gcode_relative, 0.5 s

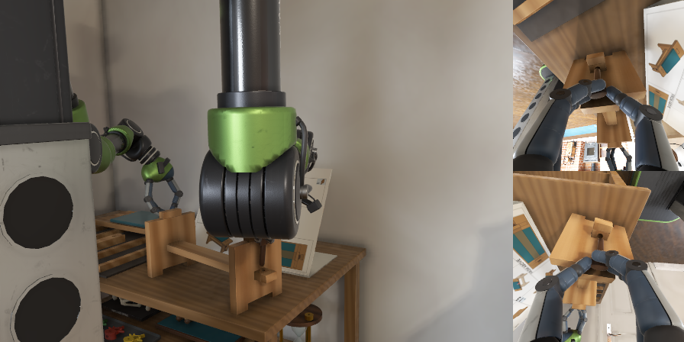R 451 -3 900, 0 40 -92, -98 -16 -7, 9, tips 0 -18 145, 12 -1 143, -12 18 146. L 522 372 900, -11 -29 -95, 89 -46 4, 10, tips 0 19 145, 12 1 143, -12 -17 147. Base. Camera -325 -483 1169, 83 54 -14, 54 -84 -2

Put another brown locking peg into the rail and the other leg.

T1 G91 G1 X-1.0 Y3.7 Z-12.7 A-1.1 B-1.4 C-3.7 S0.0
T2 G91 G1 X0.0 Y0.0 Z0.0 A0.0 B0.0 C0.0 S0.0
